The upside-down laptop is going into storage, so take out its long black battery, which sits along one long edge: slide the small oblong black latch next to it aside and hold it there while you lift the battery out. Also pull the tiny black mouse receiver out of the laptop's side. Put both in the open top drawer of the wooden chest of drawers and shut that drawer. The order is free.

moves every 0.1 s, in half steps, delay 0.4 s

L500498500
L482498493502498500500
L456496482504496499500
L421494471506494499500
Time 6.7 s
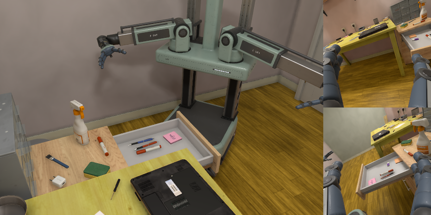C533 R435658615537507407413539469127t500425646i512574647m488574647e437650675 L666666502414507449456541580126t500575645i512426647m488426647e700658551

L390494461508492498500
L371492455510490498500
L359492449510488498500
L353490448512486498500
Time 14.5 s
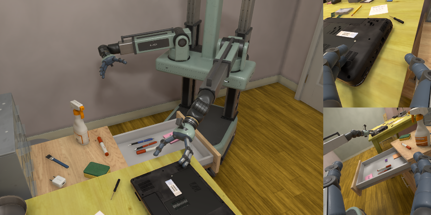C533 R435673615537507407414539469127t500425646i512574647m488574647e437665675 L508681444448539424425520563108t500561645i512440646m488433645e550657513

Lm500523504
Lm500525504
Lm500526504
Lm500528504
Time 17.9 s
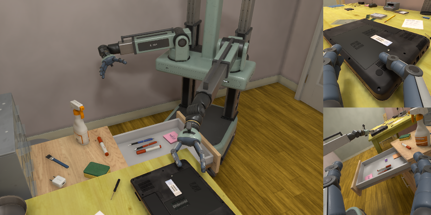C533 R435673615537507407414539469127t500425646i512574647m488574647e437665675 L519677431473528408405508530064t500508644i512427647m488427647e546659510

L498502502499500496500
L497504505498498492500
L493506507498496488500
L494508509495494487500
L492508510495494485500
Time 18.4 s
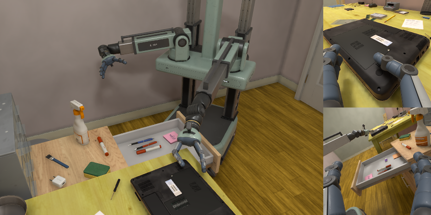C533 R435673615537507407414539469127t500425646i512574647m488574647e437665675 L519677431473528408405508530059t500502642i512426647m488426647e546659510

L494510509495494485500
L493512507498496488500
L497514505
L500516502
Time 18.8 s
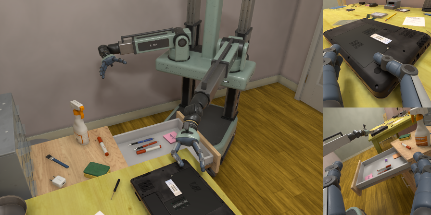C533 R435673615537507407414539469127t500425646i512574647m488574647e437665675 L519678432475528407405513529059t500502642i512426647m488426647e544660511

L505516503
L511518504
L520518508t500501501
L529518511t500502501
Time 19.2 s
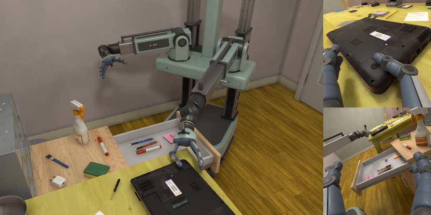C533 R435673615537507407414539469127t500425646i512574647m488574647e437665675 L517680433480528406406521526059t500502642i512426647m488426647e541662513

L535518511t500503502
L537520511502498498500t500502501
L539522513t500498499
L542522514t500493496
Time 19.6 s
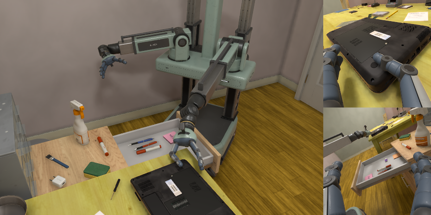C533 R435673615537507407413539469127t500425646i512574647m488574647e437665675 L518680434480527406406521526058t500501642i512426647m488426647e541662514

L544524514t500488493
L546526515t500481488
L546526515t500475482
L541524510t500472480
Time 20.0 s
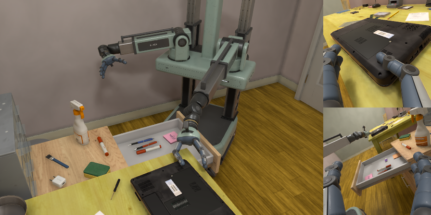C533 R435673615537507407414539469127t500425646i512574647m488574647e437665675 L521680436480526406406521526064t500507645i512426647m488426647e545662516

Lt500471477
Lt500474479
Lt500481484
Lt500492495
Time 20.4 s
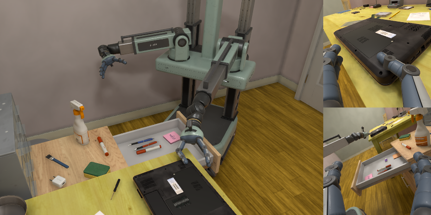C533 R435673615537507407414539469127t500425646i512574647m488574647e437665675 L525680438480525405406521526063t500506644i512426647m488426647e548663518

Lt500519517
L504506499t500533522i500486493m500486493
R500500498 Lt500535520
L497512496t500538516
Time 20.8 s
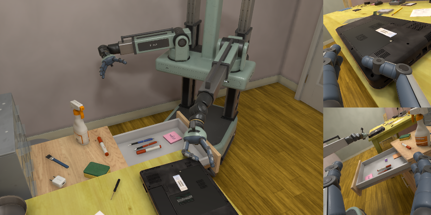C533 R435673615537507407414539469127t500425646i512574647m488574647e437665675 L529682438481527406406521525037t500480625i512426647m488426647e551663518

Lt500541514
R498500498 L485516495t500542513
Lt500543512
Lt500542510
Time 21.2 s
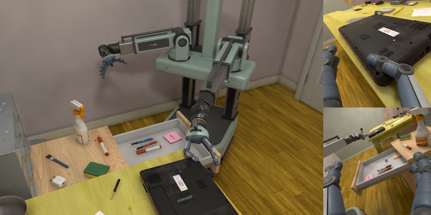C533 R435673615537507407413539469127t500425646i512574647m488574647e437665675 L531681439481527406406521525059t500493637i512417643m488417643e552663519

Lt500538508
R499502494 L483522495t500532506
Lt500525505
R499502496 Lt500517503
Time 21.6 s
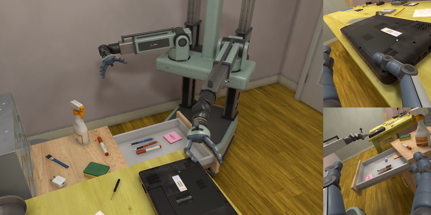C533 R435673616536507407413539469127t500425646i512574647m488574647e437665675 L532680439481527406405521525073t500503642i512412640m488412640e552662519

Lt500509501
L483522497t500504499
Lt500500499
Lt500498500
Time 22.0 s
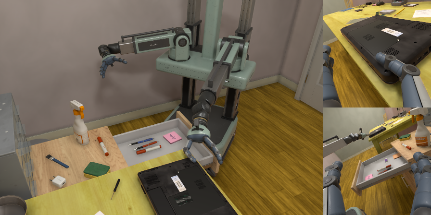C533 R435673615536507407413539469127t500425646i512574647m488574647e437665675 L531680439481527405405521525076t500506642i512412640m488412640e552662519

Lt500498502
L502520500t500501505
R500500498 L508520500t500505508
L511522506t500510510
